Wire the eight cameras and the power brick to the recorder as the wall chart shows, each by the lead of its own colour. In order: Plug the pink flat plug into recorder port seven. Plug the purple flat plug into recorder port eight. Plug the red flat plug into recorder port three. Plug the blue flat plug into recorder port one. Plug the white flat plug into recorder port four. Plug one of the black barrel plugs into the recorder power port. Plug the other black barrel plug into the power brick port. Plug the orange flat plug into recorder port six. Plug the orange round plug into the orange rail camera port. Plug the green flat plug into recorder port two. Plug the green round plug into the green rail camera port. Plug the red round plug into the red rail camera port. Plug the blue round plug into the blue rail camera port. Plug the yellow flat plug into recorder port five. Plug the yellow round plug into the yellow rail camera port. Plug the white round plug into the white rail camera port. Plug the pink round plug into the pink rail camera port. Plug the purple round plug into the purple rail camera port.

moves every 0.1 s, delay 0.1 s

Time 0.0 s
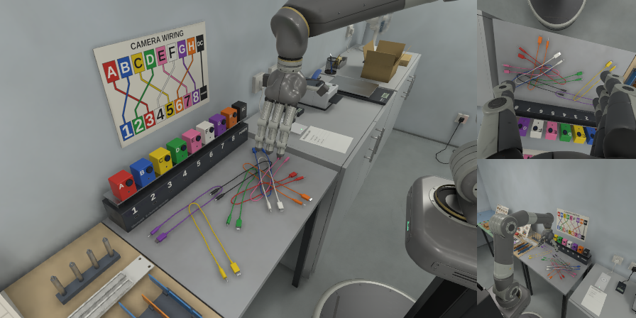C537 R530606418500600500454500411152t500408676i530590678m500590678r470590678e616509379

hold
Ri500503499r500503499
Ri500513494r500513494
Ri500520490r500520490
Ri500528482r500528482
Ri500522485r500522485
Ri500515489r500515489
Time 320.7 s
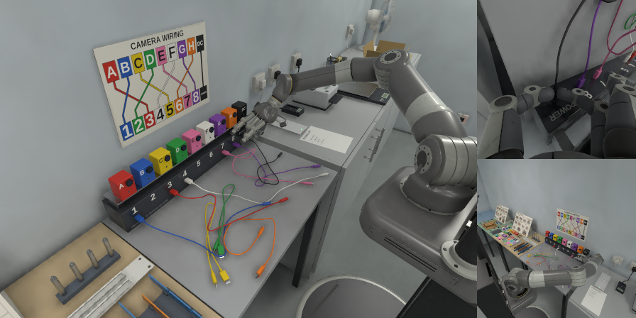C537 R511670508443577471456441432005t500483659i530595677m500512661r470595676e625581474

Rt500495500i500515492m500508500r500515492
Rt500497499i500517491m500506499r500520489
Ri500517490r500516491
Rt500500499i500514490m500501499r500521484
R500499500499500500500i500511492r500517486
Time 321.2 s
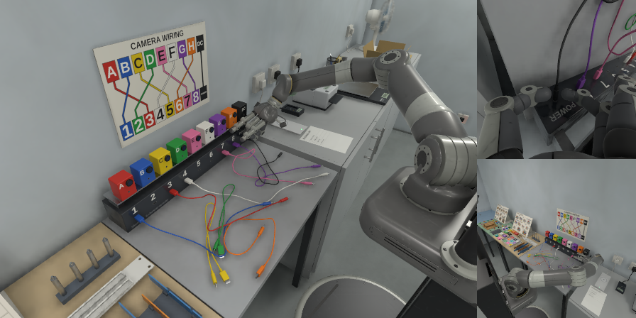C537 R511670508443577471456441432017t500479658i530613666m500519660r470612667e625581474

R503499497494497499500i500511491r500517486
R505499494489494499500r500515487
R505502492491495499500r500506494
R503504493i500502498r500498502
R502503496
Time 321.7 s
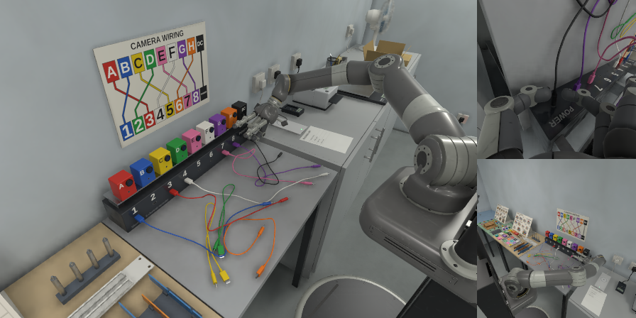C537 R513671505446574459460435436016t500479658i530624658m500519660r470627655e623586475

hold
Rr500499501
Rt500505500m500495500
R500499499
Rm500495500
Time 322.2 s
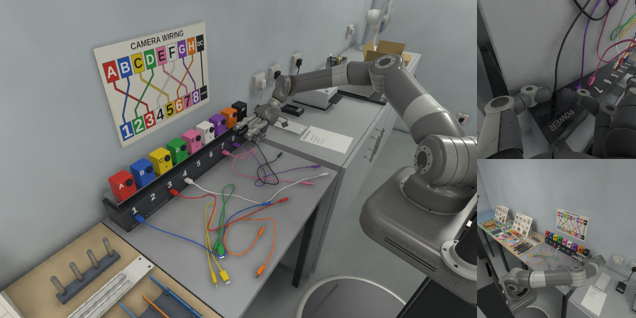C537 R514671505446574459460435436011t500482658i530624657m500516660r470625657e623586475

R500500500t500504500m500495500
Rm500495500
Rt500503500m500495500
Rt500504500m500495500
Rt500504500
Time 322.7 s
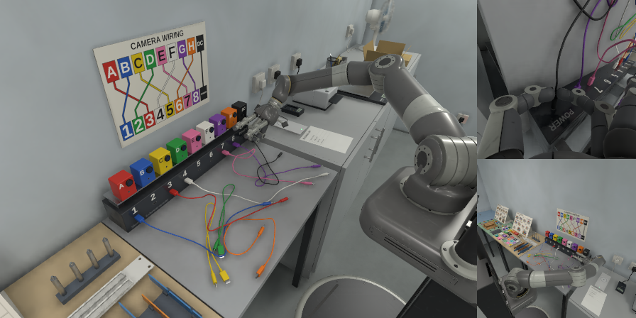C537 R514671505446574459460435436001t500486658i530624657m500510661r470625657e623586475

R500499500t500503498i500498502m500494497r500498501
R500497502t500503498i500496504m500493496r500497503
R500497502i500494505r500497503
R498498502i500496503r500495504
R497500502i500499501r500497502
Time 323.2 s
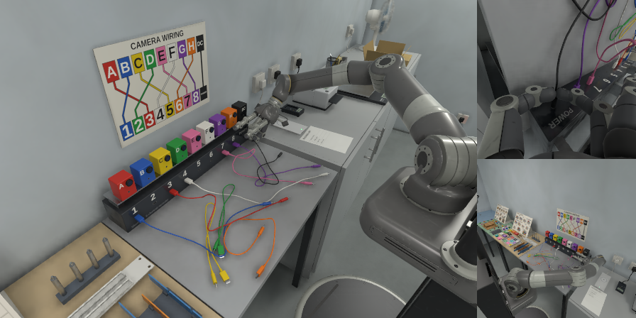C537 R514670505446574459460435436000t500487658i530619662m500509660r470621660e623585475

R496500503i500498501
R495500504t500504498i500497502m500493497r500497502
R495500504500499501500
R493499505t500505497i500497502m500492496r500496504
R492498506501499501500
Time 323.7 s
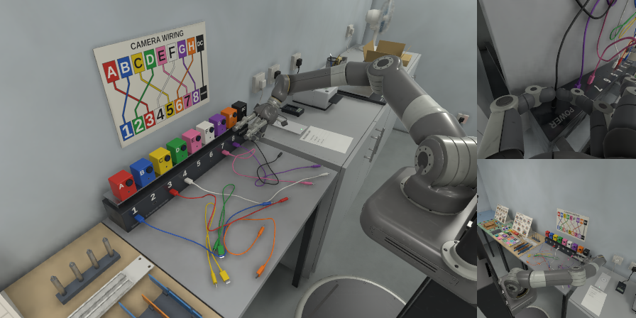C537 R513671506446573458460434436000t500486658i530616664m500508660r470617663e621587475

R491498505t500506496i500497502m500490494r500496503
R492498505501499501500t500507496i500497502r500501499
R492498506
Rt500508496i500498502m500488493r500499500
hold
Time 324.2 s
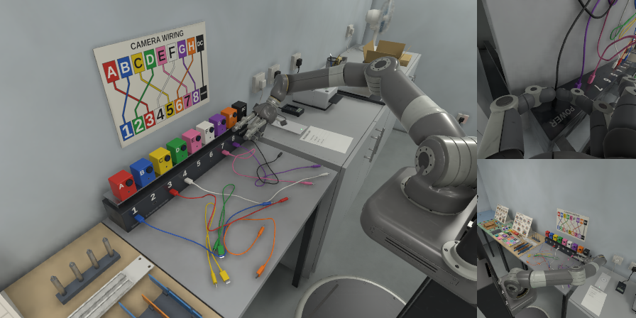C537 R512671506447573458461434435000t500486658i530613666m500508660r470616664e619588475

Rt500508495i500497502m500487492r500495503
R491498505t500509495i500497502m500486492r500496503
R493497504t500507496i500499500m500488493r500498501
R496496503501501500500t500501497i500506496m500498496r500505497
R498496501t500494499i500513491m500508499r500512491
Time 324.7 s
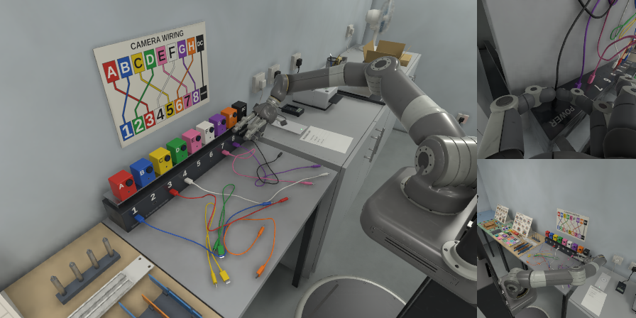C537 R512670506447574458460435436000t500486658i530613666m500508659r470614666e620587475

R501496500500501500500t500491500i500512491m500512500r500512491
R503497500t500491501i500509492m500514502r500509493
R503498501500501500500t500492501m500508501
R503496501t500497500m500503500
R506492503
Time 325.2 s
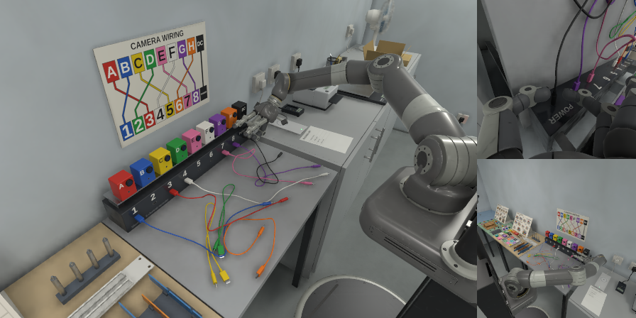C537 R514669507446574459459435436021t500476658i530624657m500521660r470624658e622585475

R509488505t500501500i500501500
R512485505
R510487503
R504494501
hold
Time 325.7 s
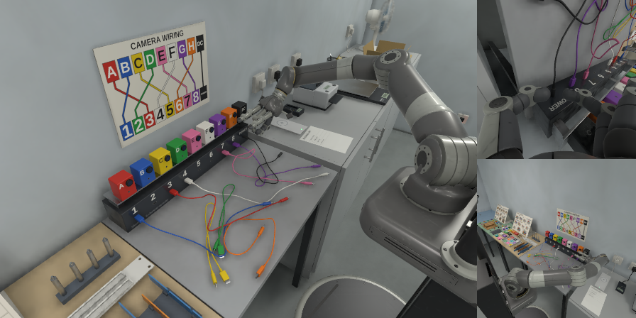C537 R518663509446574459459435436020t500477658i530625657m500521660r470623658e625581474

hold
hold
R503499497501503499500
R506499494502506498500
R512498491504512497500
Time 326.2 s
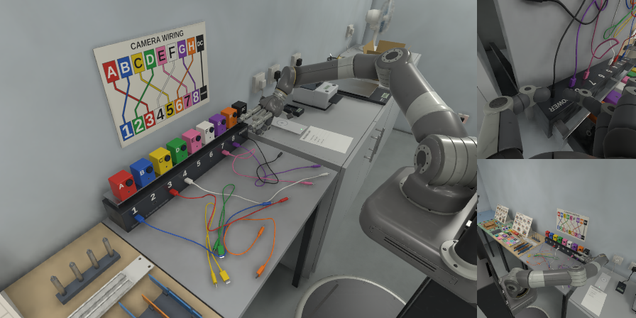C537 R519663508445575463455436437020t500477658i530625657m500521660r470623658e628578473

R515499487506518496500
R516499485507521494500
R515499486506523493500
R513499487506523492500
R513499487506523492500
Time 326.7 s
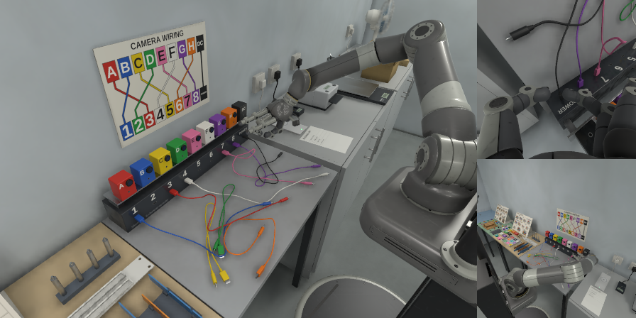C537 R527663501446584494426450455020t500477658i530625657m500521660r470623658e636552461

R511499488505522492500
R510499489504521491500
R510499490503521491500e454461462
R509498490502521491500e455469463
R509498491501521490500e455476465
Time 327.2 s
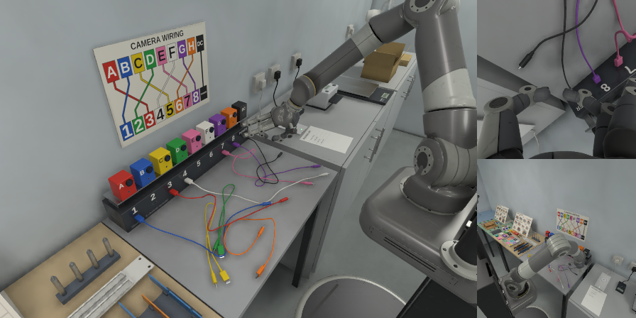C537 R535663495465591521406466491020t500477658i530625657m500521660r470623658e615529442

R508499492501520490500e458482467
R508499491501520490500e463488471
R511499489500524489500e468493476
R516499486498530486500e469497480
R515502486497531486500e470503488
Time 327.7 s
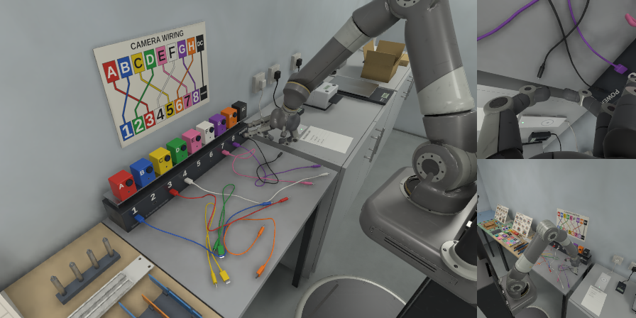C537 R542662489496596528408486537020t500477658i530625657m500521660r470623658e597523427

R505509492497524489500
R498515497497514492500
R497514500498506496500
R499509500
hold
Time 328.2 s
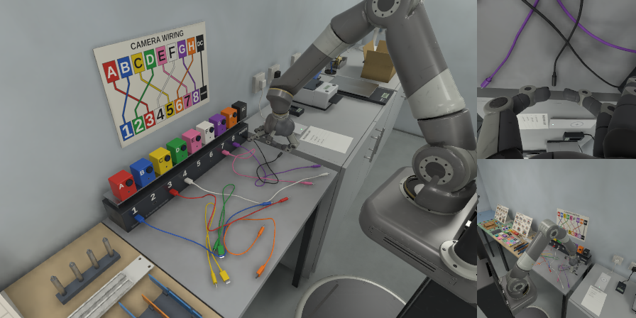C537 R543668488510597524416495554020t500477658i530625657m500521660r470623658e588528429

hold
hold
R501509499
R501517499500499500500
R500518500
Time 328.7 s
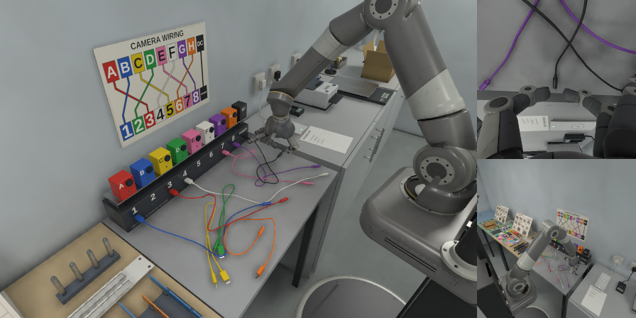C537 R543672487510596524416495554020t500477658i530625657m500521660r470623658e586530431

R500515500
R501512500
R501510500
R500507500
R499505500
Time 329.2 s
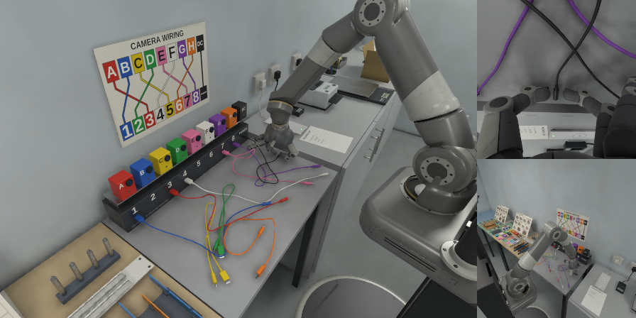C537 R543678487510596524416495553020t500477658i530625657m500521660r470623658e583533433

hold
hold
Rt500499500
hold
hold
Rt500504500m500495500
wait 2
Rt500504500m500495500
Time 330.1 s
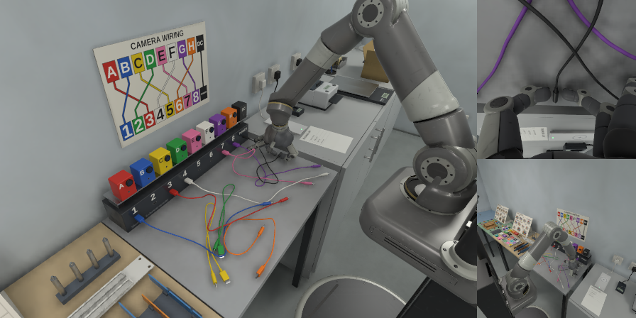C537 R543679487510596524416495553014t500480657i530625657m500517660r470623658e583534433

Rm500495500
Rt500503500m500495500
Rt500503500m500495500
Rt500504500m500495500
Rt500500499m500498499
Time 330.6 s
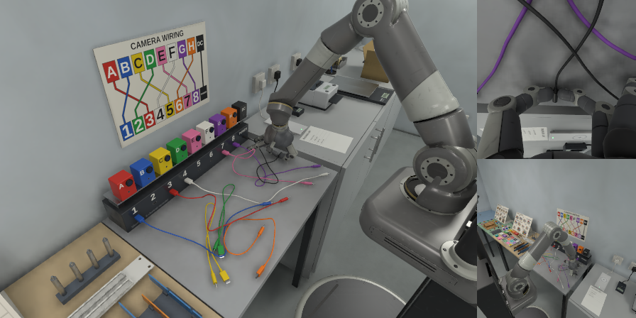C537 R543679487510596524416495553005t500483658i530625657m500511660r470623658e583534433

Rt500501499i500497502m500496497r500499501
R500499500t500503498i500496504m500494496r500498502
R500495500i500495504r500496503
R500491500i500492506m500495498r500495504
R500490500t500504498i500492506m500494497r500493505
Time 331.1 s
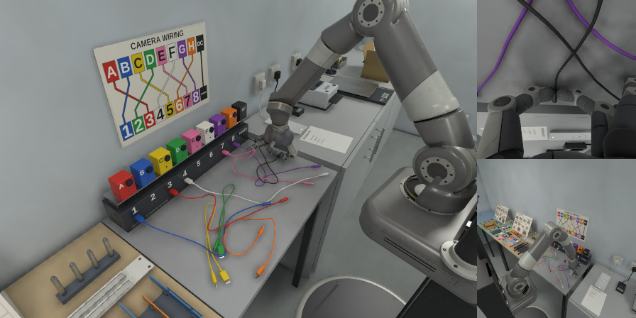C537 R543678487510596524416495554003t500483658i530620661m500510660r470620661e584532432

R500489500t500505498i500492506r500492506
R500487500i500492505r500492506
R501484500i500492505r500492505
R501482500i500492505m500493497r500492505
R500484500i500492505r500492505
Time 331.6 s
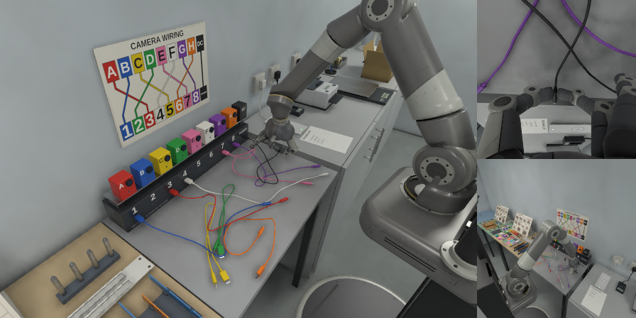C537 R543670487509596525416495553003t500484658i530608669m500511660r470609669e587528429

R500488500i500492505r500492505
R500492500i500492504r500493504
hold
hold
Ri500497501r500498501
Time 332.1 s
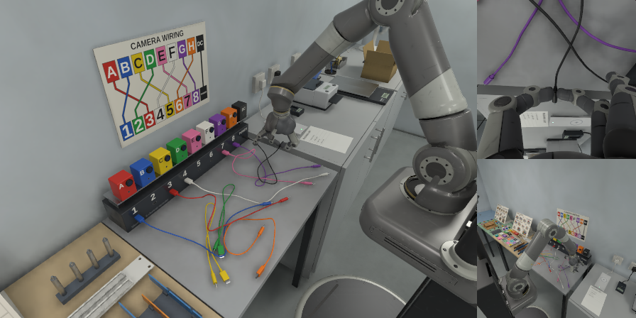C537 R543665487510596525416495553003t500484658i530597675m500510660r470599675e589527428

hold
hold
hold
hold
R501493501501494502500t500506496i500502499m500490494
R502486502502487505500t500508495i500501500m500487492
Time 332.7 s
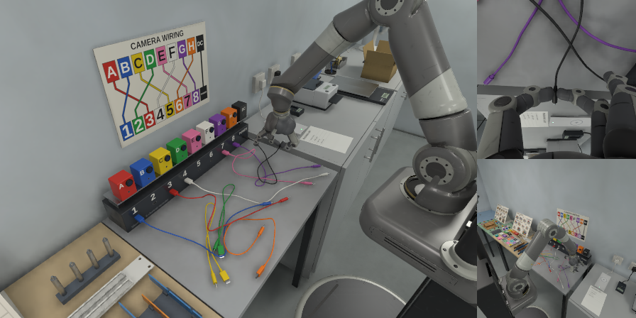C537 R543665487509596525415494552003t500484658i530595676m500510660r470598675e590526427

R504481503503482508500t500509495m500486492
R503478504503479510500t500511493m500483489
R501478505503478510500t500512492i500499500m500481487r500499500
R499479506502478510500t500513492m500480487e534491497
R497484506500480509500t500514492i500501499m500478486r500500499e532496504
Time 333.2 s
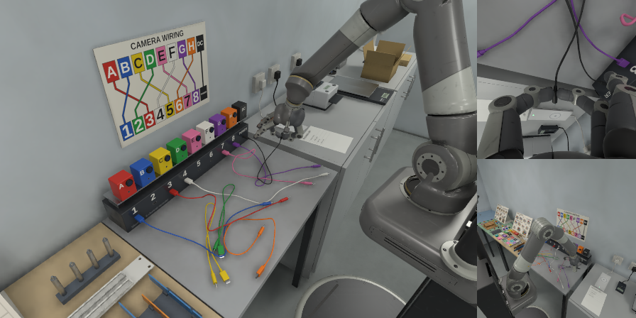C537 R543654489483594529404478517003t500484658i530595676m500510660r470597676e608518423

R496488505498482508500t500515491i500503499m500478485r500501499e533502513
R496490505497483508500m500477484r500502499e534506518
R495490506497481509500t500516490i500502499m500476484e536510522
R493490506497480509500m500475483e537515526
R491490507497479510500e538521529
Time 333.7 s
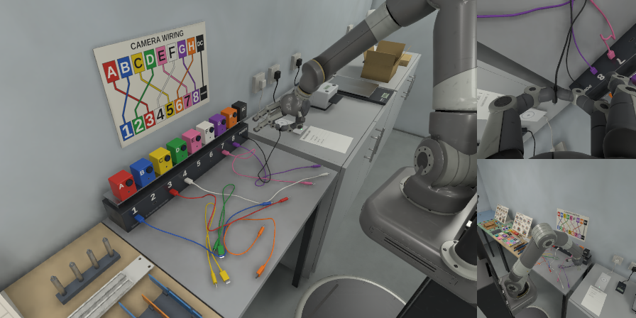C537 R540647492461591516408464483003t500484658i530598675m500510661r470599674e625521432

R490491507496477511500t500517489m500474482r500499501e539528534
R488491508496476511500t500517488i500499501m500474481r500498501e537536538
R487492509496476511500i500498501m500473480e531541539
R483494510495477511500
R479496512492479511500t500518488i500498501r500498501
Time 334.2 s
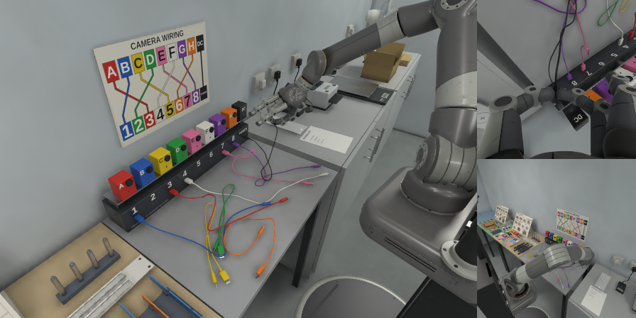C537 R534642496444582489432447450002t500484659i530597675m500510661r470597675e641540451

R477501513491481510500
R477504513491483509500
R478505511492486504500
R480505510494489498500
R482503507496491496500
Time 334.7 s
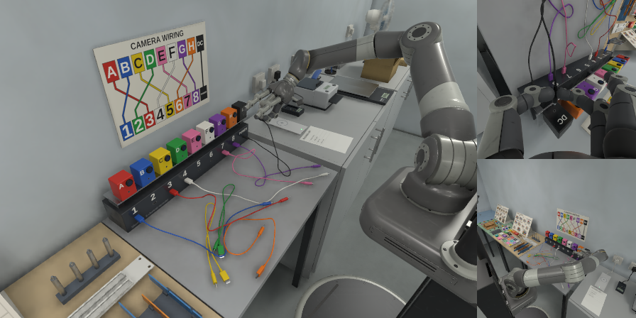C537 R522642502442570458458431441002t500484659i530596676m500510661r470595676e629564468

R485502506497493495500
R491502505498496496500
hold
hold
hold
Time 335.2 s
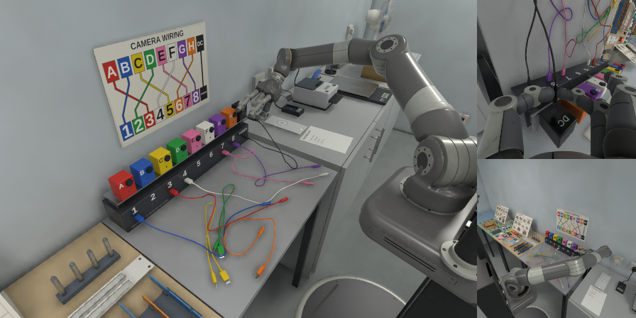C537 R517644504451571450459431441002t500484659i530596676m500510661r470595676e618570470

hold
R496500503501501501500
R493500506501502501500
R493500506500502501500
R495500505
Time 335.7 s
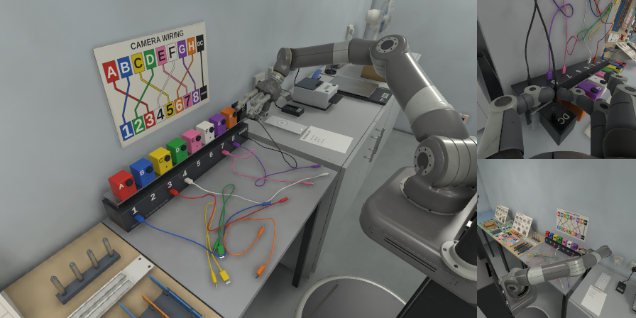C537 R515644505449571452459431441002t500484659i530596676m500510661r470595676e617571471

R496500503
R496500502
R496500502
R497499502
hold
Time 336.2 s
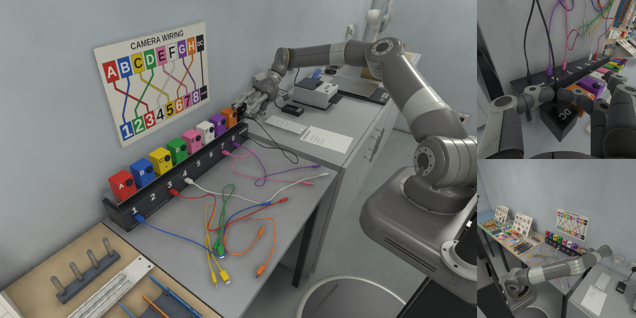C537 R513644507449571452459430441002t500484659i530596676m500510661r470595676e615572471

R498500501
hold
hold
R498500501
R498501501
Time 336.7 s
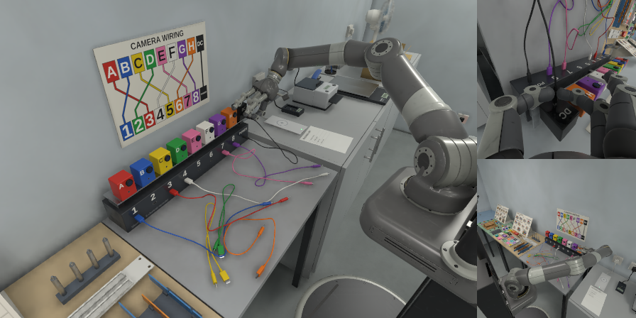C537 R512644507449571452459430441002t500484659i530596676m500510661r470595676e614572471

R497501502
R497501503
R496501503
R496500504
R496500504
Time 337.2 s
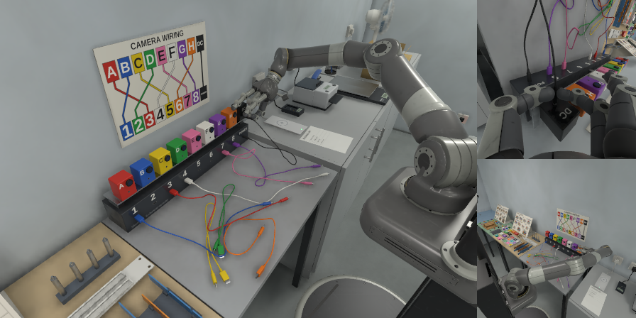C537 R512644507448571452459430441002t500484659i530596676m500510661r470595676e613573471

R496500504
hold
hold
hold
hold
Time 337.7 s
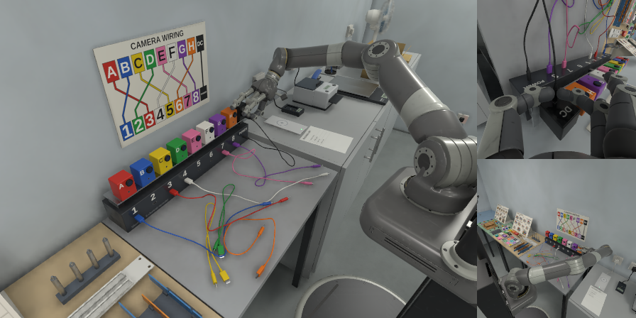C537 R511644508449571452459430441002t500484659i530596676m500510661r470595676e612574471

hold
hold
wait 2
Rt500514491i500499500m500479486r500499500
Rt500505497m500492496r500499500
Rt500499500i500501500m500501500r500501500
